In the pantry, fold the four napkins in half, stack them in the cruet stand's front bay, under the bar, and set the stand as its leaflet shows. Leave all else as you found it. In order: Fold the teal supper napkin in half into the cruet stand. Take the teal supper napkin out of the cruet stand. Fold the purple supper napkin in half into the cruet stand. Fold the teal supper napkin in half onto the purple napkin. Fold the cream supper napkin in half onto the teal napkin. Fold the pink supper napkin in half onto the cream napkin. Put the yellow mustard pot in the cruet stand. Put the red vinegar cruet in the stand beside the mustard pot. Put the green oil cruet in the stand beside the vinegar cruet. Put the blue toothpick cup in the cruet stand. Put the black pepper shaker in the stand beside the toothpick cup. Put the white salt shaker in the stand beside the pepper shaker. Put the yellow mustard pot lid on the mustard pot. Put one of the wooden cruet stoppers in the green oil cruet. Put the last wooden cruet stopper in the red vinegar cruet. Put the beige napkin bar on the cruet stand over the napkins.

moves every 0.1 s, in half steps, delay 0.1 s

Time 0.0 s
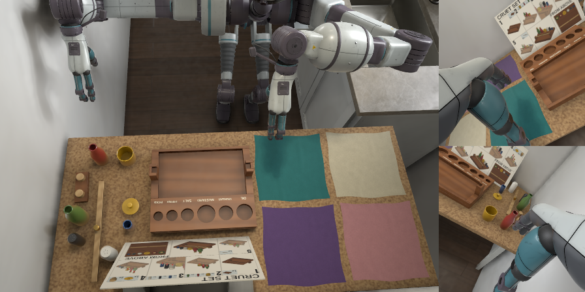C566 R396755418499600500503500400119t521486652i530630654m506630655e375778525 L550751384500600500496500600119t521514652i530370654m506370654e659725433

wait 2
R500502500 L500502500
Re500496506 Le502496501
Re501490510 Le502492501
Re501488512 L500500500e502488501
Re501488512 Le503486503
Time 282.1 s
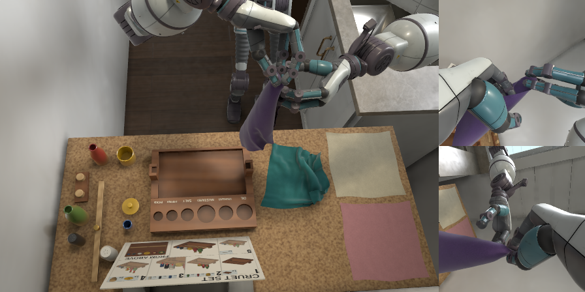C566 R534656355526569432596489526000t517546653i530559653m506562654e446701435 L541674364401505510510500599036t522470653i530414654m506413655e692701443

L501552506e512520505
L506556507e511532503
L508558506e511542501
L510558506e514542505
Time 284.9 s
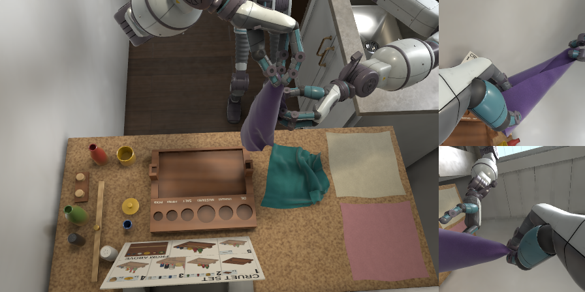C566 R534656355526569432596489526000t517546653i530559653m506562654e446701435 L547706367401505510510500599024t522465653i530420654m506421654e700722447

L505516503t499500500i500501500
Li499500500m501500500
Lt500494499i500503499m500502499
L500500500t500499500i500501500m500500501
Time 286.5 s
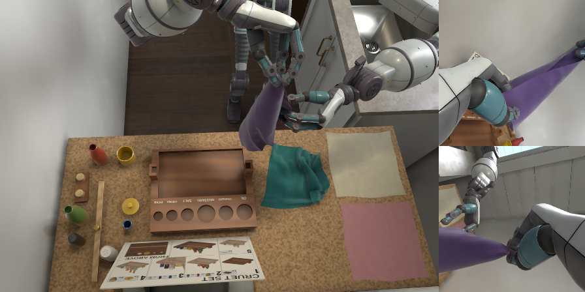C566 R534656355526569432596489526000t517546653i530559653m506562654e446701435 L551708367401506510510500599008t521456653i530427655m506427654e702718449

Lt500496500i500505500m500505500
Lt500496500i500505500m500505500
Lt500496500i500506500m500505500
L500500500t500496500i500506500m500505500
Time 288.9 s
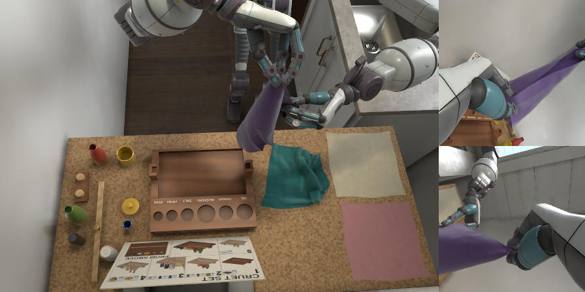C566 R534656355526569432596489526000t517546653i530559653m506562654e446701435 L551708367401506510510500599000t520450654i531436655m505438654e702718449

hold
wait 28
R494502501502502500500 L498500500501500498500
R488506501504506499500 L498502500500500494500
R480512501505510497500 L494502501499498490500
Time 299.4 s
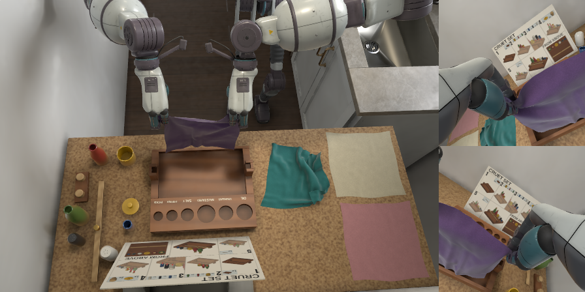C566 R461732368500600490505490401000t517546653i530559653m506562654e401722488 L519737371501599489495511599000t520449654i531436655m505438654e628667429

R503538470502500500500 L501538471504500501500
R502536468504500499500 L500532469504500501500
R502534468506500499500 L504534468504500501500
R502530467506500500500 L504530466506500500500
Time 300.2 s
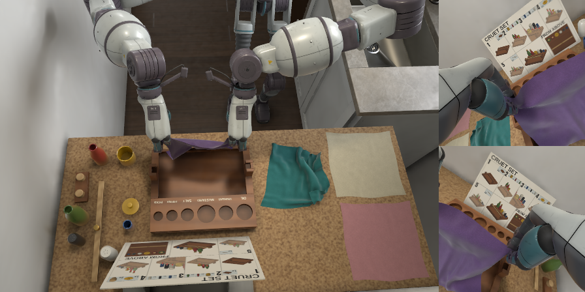C566 R462747356501600497506497400000t517546653i530559653m506562654e406727477 L519751358501600497495503600000t520449654i531436655m505438654e626677424

R504532468504500501500 L502532468504500501500
R502532468 L502532467
R502530467 L502532467502500500500
R502532468 L502532468e490522492
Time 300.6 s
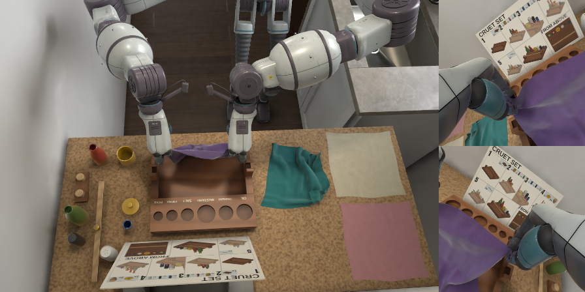C566 R462753349501600500506500400000t517546653i530559653m506562654e410729472 L520758352500600500495500600000t520449654i531436655m505438654e624684422

R502532468500500500500 L502532468e490518494
R502532468 L500530469
R502532468 L502530468
R502532468e512506482 L502532468
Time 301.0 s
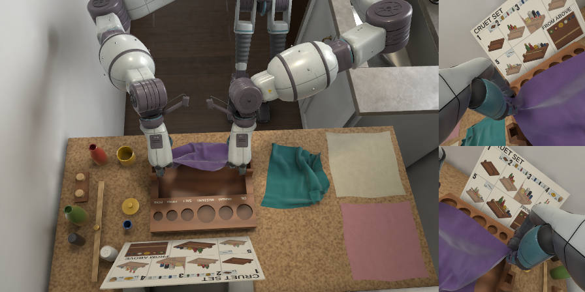C566 R462760342501600501506501400000t517546653i530559653m506562654e413732467 L520765345501600501495500600000t520449654i531436655m505438654e621688421

R502532468 L502534468
R500530469 L502532468
R503528472 L501526473
R503522479 L501520479
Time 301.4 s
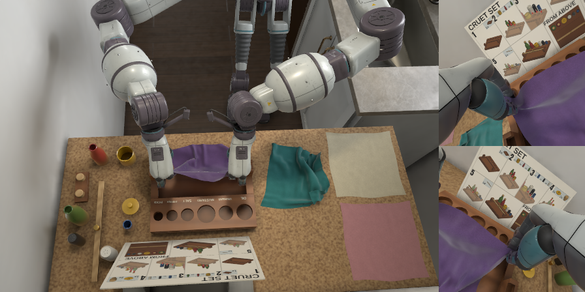C566 R463767336501600501506501400000t517546653i530559653m506562654e416733463 L521772339501600501495499600000t520449654i531436655m505438654e619694419

R500514485 L500514485
R502508491 L500510492
R501504496
hold
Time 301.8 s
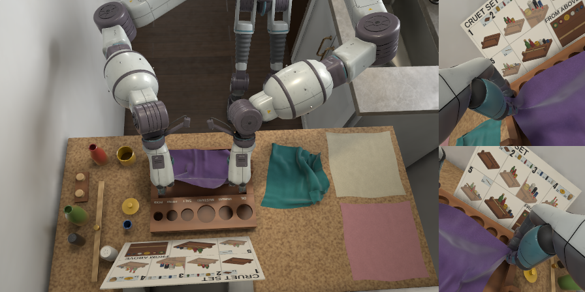C566 R463770333500600501506501400000t517546653i530559653m506562654e417734461 L521774336501600500495500600000t520449654i531436655m505438654e618696419

L500500500
hold
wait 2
R499496504 L499494504e499490502
R501490510 L500488508e503486503
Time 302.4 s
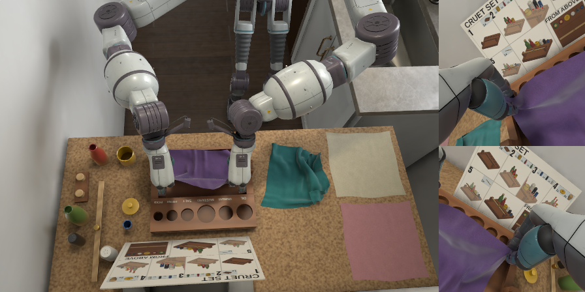C566 R463770333500600500506500400000t517546653i530559653m506562654e417734462 L521774336501600500495500600000t520449654i531436655m505438654e618695419

R500480516 L500480516e507482504
R500472523 L500476525500500502500e511482503
R498466532 L498466533e516476506
R495460538 L499458537e517466510
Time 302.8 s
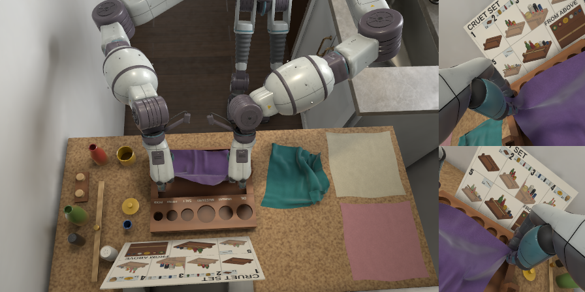C566 R463765336500600500506500400000t517546653i530559653m506562654e414732465 L520770340500600500495500600000t520449654i531436655m505438654e621691420

R496452540 L498452540500498500500
R498452542 L498454542
R498454542 L498456542
R498456540500500500500 L500456539
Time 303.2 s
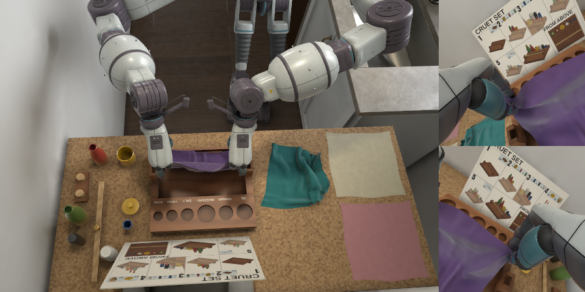C566 R462756345500600500506500400000t517546653i530559653m506562654e411729470 L520760348500600499494501600000t519449654i531436655m505438654e624684422

R496456540 L498454540500500500500e512464514
R496454540500500500500 L498454540e510464514
R496452542498500500500 L496452542498500499500e506462515
R498452542496500501500 L498456542498500499500e508466515
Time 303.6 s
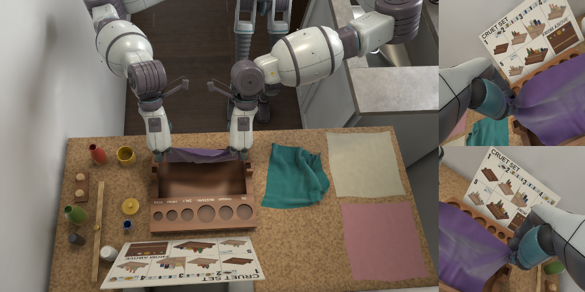C566 R462746353500600499506499400000t517546653i530559653m506562654e407726476 L520751356499600499494501600000t519449654i531436655m505438654e626677425

R496454542496500499500 L496454542496500499500e508464516
R496456542496500499500 L498456542496500499500e508466516
R496458542496500499500 L499456544496500499500e508466516
R497458544496500499500 L497458544496500499500e506466517
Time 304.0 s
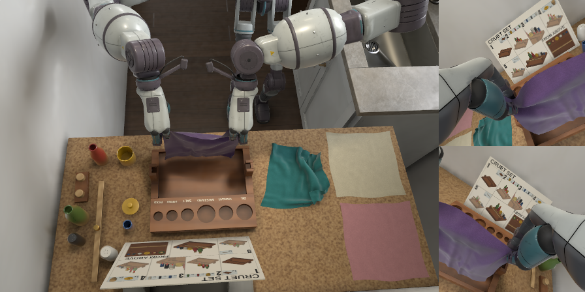C566 R461737362500600495505495400000t517546653i530559653m506562654e404724483 L519741365500600495494505600000t519449654i531436655m505438654e628669428

R497460546494500500500 L497460546494500500500e504466517
R496464550494500500500 L496466550494500500500e504468517
R495480555 L495480555496500499500e504474516
R496498557 L496498557e501482510
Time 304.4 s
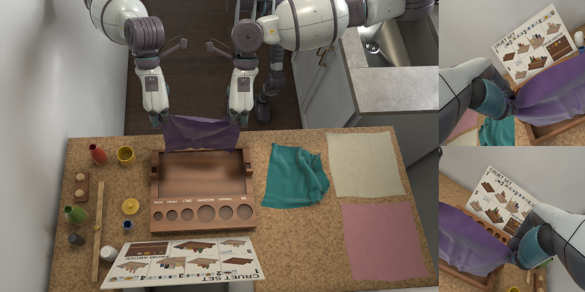C566 R461729372500599490505490401000t517546653i530559653m506562654e400721492 L519733375499599490494510599000t519449654i531436655m505438654e629663432

R497516552 L497516552e499492504
R497528544 L498528542e498498500
R498546523 L500546523
R498552500 L500552502
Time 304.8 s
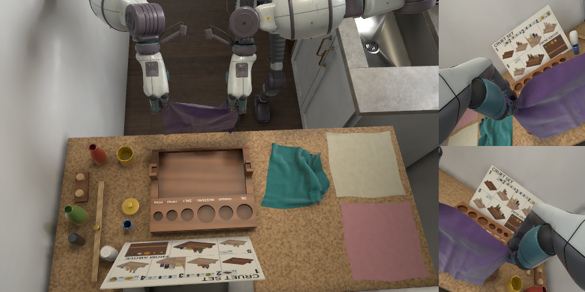C566 R460733383500599490505490401000t517546653i530559653m506562654e397721502 L518737385500599489494511599000t519449654i531436655m505438654e629662432

R501542473 L502544475
R505526453 L502526452
R506512441 L504512441e494516491
R505510439e516504450 L503510439e496514493
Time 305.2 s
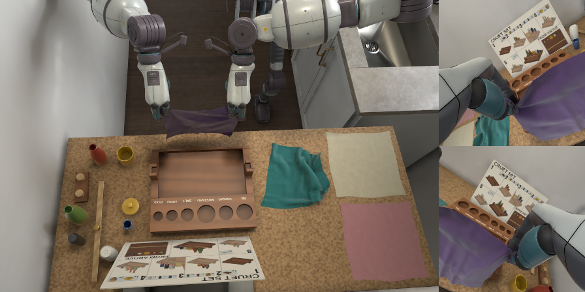C566 R460740376501600490506490401000t517546653i530559653m506562654e398724496 L518745379500600490494510599000t519449654i531436655m505438654e628668429

R504512441502500500500 L504510441502500500500e496518491
R504516443504500501500 L502518444504500501500e495526487
R504526443506500500500 L504524443507500502500e499530486
R504530443506500500500 L504528441507500502500
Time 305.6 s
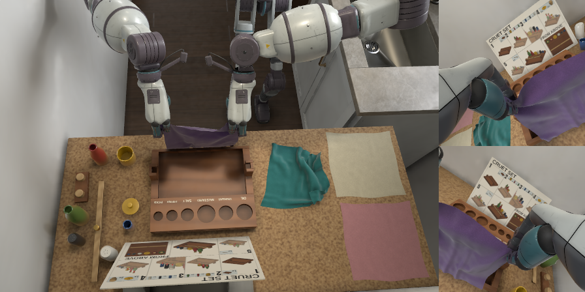C566 R461743364501600493506493400000t517546653i530559653m506562654e403725485 L519748367500600493494507600000t519449654i531436655m505438654e627672427

R503534446506500500500 L505532445506500500500
R504534450506502500500 L504536450506500500500
R504536451504502501500 L502538452504500501500
R505538453502500501500 L502538452502500501500e489530488
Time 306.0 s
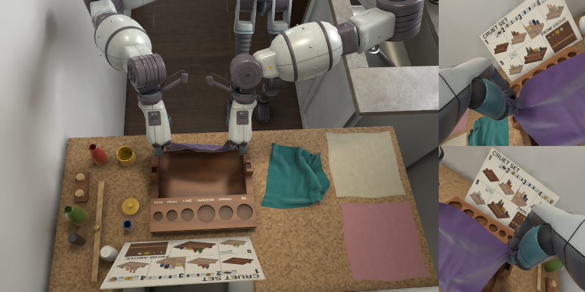C566 R462750353501600499505499400000t517546653i530559653m506562654e408728475 L520755356500600499494501600000t519449654i531436655m505438654e625681423

R503540454 L503540454e487530489
R503540456 L503540456e487530489
R503542456 L503544456e491534490
R503540456 L503538454e487530491
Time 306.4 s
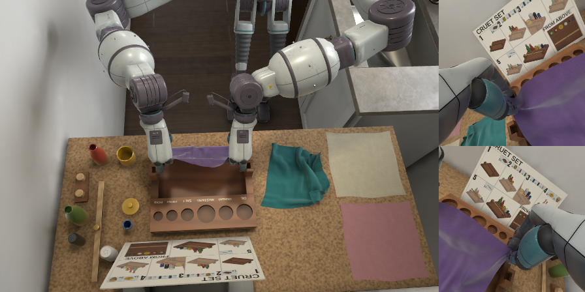C566 R462759344501600500505500400000t517546653i530559653m506562654e412731468 L520764347500600500494500600000t519449654i531436655m505438654e622687421

R503542456 L503542456500500500500e485532491
R503538456 L501538456
R504524458 L502522458
R503508464 L503508464
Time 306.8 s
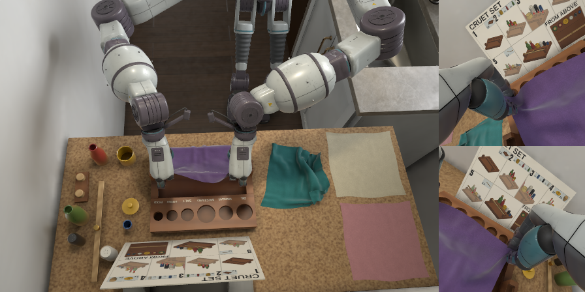C566 R463767334500600500506500400000t517546653i530559653m506562654e417734462 L521772337500600501494499600000t519449654i531436655m505438654e619694419

R504494474 L502494475
R500492485 L501492487
R500494494 L499492494
L500498498
